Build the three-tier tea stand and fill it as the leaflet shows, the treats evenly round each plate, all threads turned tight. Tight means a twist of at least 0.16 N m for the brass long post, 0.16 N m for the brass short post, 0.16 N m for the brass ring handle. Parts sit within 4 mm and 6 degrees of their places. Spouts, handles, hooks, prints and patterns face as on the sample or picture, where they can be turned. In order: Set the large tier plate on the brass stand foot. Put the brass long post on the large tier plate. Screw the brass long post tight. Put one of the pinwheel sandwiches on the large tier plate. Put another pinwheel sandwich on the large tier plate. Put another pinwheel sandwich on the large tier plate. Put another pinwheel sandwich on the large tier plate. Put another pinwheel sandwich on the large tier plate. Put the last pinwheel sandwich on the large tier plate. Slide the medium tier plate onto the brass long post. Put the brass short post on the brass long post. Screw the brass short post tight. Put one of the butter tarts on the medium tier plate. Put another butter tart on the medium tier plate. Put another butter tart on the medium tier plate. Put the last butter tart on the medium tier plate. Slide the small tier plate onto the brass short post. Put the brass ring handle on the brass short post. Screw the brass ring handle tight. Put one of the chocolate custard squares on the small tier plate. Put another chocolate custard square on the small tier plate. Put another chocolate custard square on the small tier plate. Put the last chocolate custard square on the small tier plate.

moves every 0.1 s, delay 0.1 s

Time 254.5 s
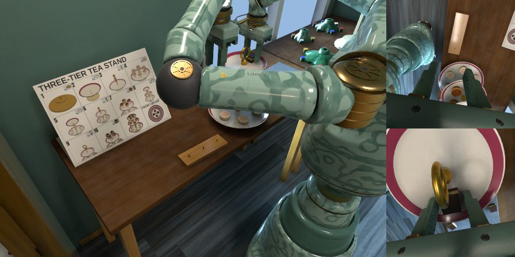C542 R557622480500600500439500579040e620565515 L518596420500600500445500583041e497568355

R501497500
R501488500
R502479500
R508479502
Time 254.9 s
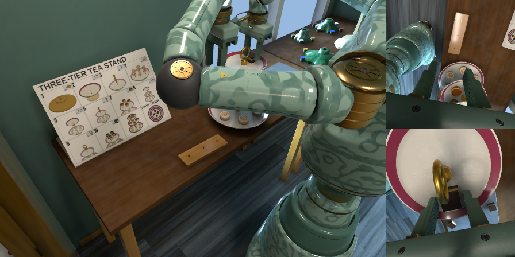C542 R557619480500600500439500579040e621564515 L518596420500600500445500583041e497568355

R517484506500499500500
R532493513500498500500
R545502517500498500500
R548514518500498500500
